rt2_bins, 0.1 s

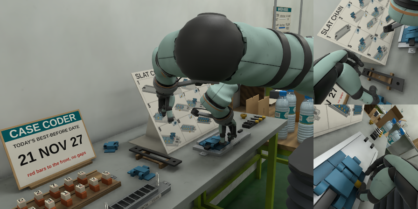R 396 36 17, 0 0 -100, -3 -100 0, 11, tips 13 23 90, 14 56 92, 5 36 62. L 464 268 152, 0 0 -100, -82 57 0, 34, tips 12 -7 93, 12 -71 93, 5 -37 62. Base. Camera -29 846 395, 65 -71 -25, -74 -67 -5

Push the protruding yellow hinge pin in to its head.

0 127 127 136 128 128 128 221 128 128 128 128 128 128 128 128 128 128 128 128 128 128 128 125 128 128 128 128 128 128 128 128 128 128 128 128
